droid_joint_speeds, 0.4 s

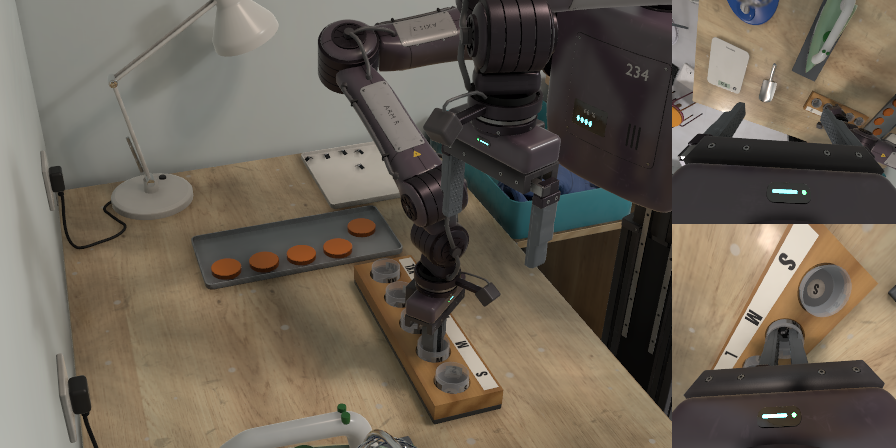R joints 87 26 -113 108 -67 -10 59, 383 -82 844, 0 0 -100, 93 36 0, 14. L joints 145 6 -146 64 -85 67 122, 558 180 1269, 0 0 -100, 0 -100 0, 110. Torso joints 764. Base. Camera 1148 722 1774, -49 -68 -53, -81 59 -1

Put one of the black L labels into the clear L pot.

[0.07, 0.04, 0.06, 0.09, -0.07, 0.04, 0.05, 0.87, 0.00, 0.00, 0.00, 0.00, 0.00, 0.00, 0.00, 0.00, 0.000, 0.000, 0.000, 0.000]
